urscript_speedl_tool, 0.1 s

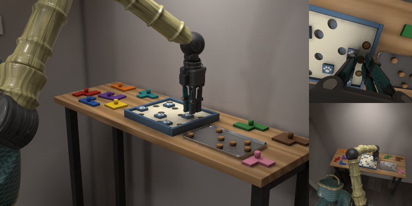R 130 530 1569, 1 100 -1, 60 -1 -80, 19. Base. Camera 597, 0 31 95, 100 1 0

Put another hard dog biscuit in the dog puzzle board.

speedl(in_tool([-0.014, -0.170, -0.007, 0.01, 0.02, 0.01]), a=5)
rq_move(223)
set_base([0.000, 0.000, 0.00])
